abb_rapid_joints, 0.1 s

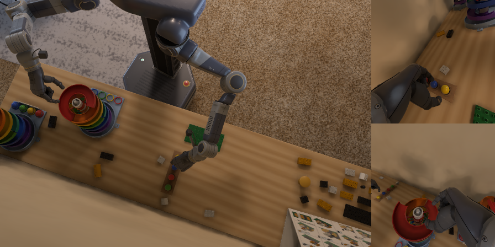R joints 46 81 -56 102 85 -80 45, 487 -91 1103, -14 44 -88, 96 27 -2, 27, tips 15 18 124, 15 76 126, 6 43 74, -10 40 66, -21 39 59. L joints 86 71 -98 70 109 -57 -54, 450 445 804, -8 -12 -99, -87 50 1, 29, tips 15 -17 124, 15 -77 125, 6 -44 75, -10 -40 66, -21 -39 60. Torso joints 547. Base. Camera 558 540 2250, -18 -11 -98, -50 87 0
T_ROB_R: MoveAbsJ [46.3,81.3,-56.4,101.8,84.6,-80.2,45.2], vmax, fine, tool0;
T_ROB_R: g_MoveTo 26.8;
T_ROB_R: Set_thumb [15.0,17.9,124.4];
T_ROB_R: Set_index [15.2,76.0,125.6];
T_ROB_R: Set_middle [6.3,43.5,74.0];
T_ROB_R: Set_ring [-10.1,40.1,65.8];
T_ROB_R: Set_little [-21.4,38.8,59.5];
T_ROB_L: MoveAbsJ [85.8,70.8,-97.6,70.5,109.2,-57.3,-53.7], vmax, fine, tool0;
T_ROB_L: g_MoveTo 28.8;
T_ROB_L: Set_thumb [15.0,-16.7,124.4];
T_ROB_L: Set_index [15.2,-77.3,125.2];
T_ROB_L: Set_middle [6.3,-43.8,74.7];
T_ROB_L: Set_ring [-9.8,-40.3,66.4];
T_ROB_L: Set_little [-21.5,-39.1,60.0];
Set_torso [547.1];
Set_base [0.0,0.0,0.0];

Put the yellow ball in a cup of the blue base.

T_ROB_R: g_MoveTo 27.1;
T_ROB_R: Set_thumb [15.1,18.3,124.4];
T_ROB_R: Set_index [15.1,75.3,125.5];
T_ROB_R: Set_middle [6.3,43.5,73.7];
T_ROB_R: Set_ring [-10.2,39.9,65.8];
T_ROB_R: Set_little [-20.6,38.9,58.8];
T_ROB_L: MoveAbsJ [85.8,70.3,-98.3,70.5,109.0,-56.4,-53.8], vmax, fine, tool0;
T_ROB_L: g_MoveTo 28.5;
T_ROB_L: Set_thumb [15.1,-16.6,124.4];
T_ROB_L: Set_index [15.2,-77.5,125.2];
T_ROB_L: Set_middle [6.3,-43.3,74.4];
T_ROB_L: Set_ring [-9.8,-40.3,66.5];
T_ROB_L: Set_little [-21.2,-39.2,60.0];
Set_base [-0.1,0.1,0.0];
